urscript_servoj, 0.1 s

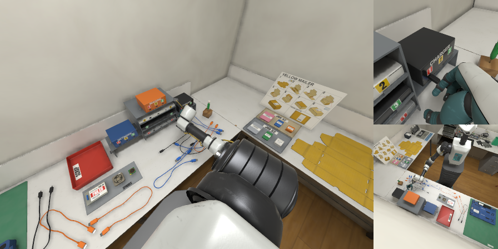R joints 4 35 84 -1 -53 103, 500 -539 124, 58 11 -81, 16 -99 -2, 14, tips 15 26 125, 15 67 125, 7 44 73, -10 40 66, -21 39 60. Torso joints 448. Base. Head -50 48. Camera 42 -66 748, 43 -51 -75, -77 -64 0
servoj([0.0769, 0.6048, 1.4603, -0.0261, -0.9319, 1.7932])
rq_move(217)
set_thumb([0.015, 0.026, 0.125])
set_index([0.015, 0.067, 0.125])
set_middle([0.007, 0.044, 0.073])
set_ring([-0.010, 0.040, 0.066])
set_little([-0.021, 0.039, 0.060])
set_torso([0.448])
set_base([0.000, 0.000, 0.0000])
set_head([-0.8711, 0.8385])

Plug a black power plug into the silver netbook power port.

servoj([0.0206, 0.6358, 1.5198, 0.1161, -0.8597, 1.6353])
rq_move(218)
set_thumb([0.015, 0.025, 0.125])
set_middle([0.006, 0.044, 0.073])
set_ring([-0.010, 0.040, 0.065])
set_base([0.000, 0.000, -0.0001])
set_head([-0.8682, 0.8387])
